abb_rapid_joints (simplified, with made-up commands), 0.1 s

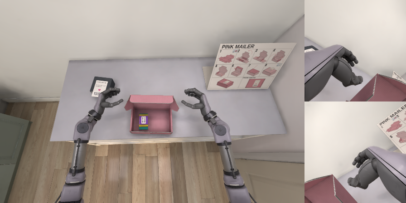R joints -14 17 114 78 -26 14, 483 -184 971, 40 89 -21, 91 -36 18, 42, tips 15 18 124, 23 75 125, 5 76 125, -13 75 121, -34 76 109. L joints -9 15 110 81 -32 13, 500 163 970, 33 -93 -17, -94 -31 -14, 42, tips 15 -18 125, 23 -76 126, 5 -75 126, -13 -76 122, -34 -76 110. Torso joints 597. Base. Camera 216 -2 1605, 36 -1 -93, -3 -100 0
T_ROB_R: MoveAbsJ [-13.9,17.2,114.1,78.4,-26.0,13.9], v10, fine, tool0;
T_ROB_R: g_MoveTo 42.1;
T_ROB_R: Set_thumb [15.1,18.4,124.0];
T_ROB_R: Set_index [23.0,75.3,125.3];
T_ROB_R: Set_middle [5.0,75.7,125.2];
T_ROB_R: Set_ring [-13.3,75.5,121.4];
T_ROB_R: Set_little [-34.1,75.8,109.3];
T_ROB_L: MoveAbsJ [-8.9,14.6,109.7,81.3,-31.8,12.7], v10, fine, tool0;
T_ROB_L: g_MoveTo 41.8;
T_ROB_L: Set_thumb [15.0,-18.5,124.8];
T_ROB_L: Set_index [23.1,-75.7,126.0];
T_ROB_L: Set_middle [5.0,-74.8,125.7];
T_ROB_L: Set_ring [-13.3,-75.6,121.9];
T_ROB_L: Set_little [-34.1,-75.6,109.5];
Set_torso [597.5];
Set_base [0.0,0.0,0.0];

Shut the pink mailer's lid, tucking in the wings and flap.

T_ROB_R: MoveAbsJ [-13.7,15.2,113.9,75.7,-25.7,17.6], v150, fine, tool0;
T_ROB_R: g_MoveTo 42.0;
T_ROB_R: Set_thumb [15.2,18.3,123.9];
T_ROB_R: Set_index [22.7,75.4,125.3];
T_ROB_R: Set_ring [-13.1,75.5,121.3];
T_ROB_R: Set_little [-34.5,75.9,109.3];
T_ROB_L: MoveAbsJ [-8.9,14.5,109.7,81.2,-31.8,12.7], v10, fine, tool0;
T_ROB_L: g_MoveTo 42.0;
T_ROB_L: Set_thumb [15.0,-18.2,124.8];
T_ROB_L: Set_index [22.9,-75.8,125.9];
T_ROB_L: Set_ring [-13.0,-75.1,121.8];
T_ROB_L: Set_little [-33.8,-75.6,109.5];
Set_base [0.0,-0.1,0.0];
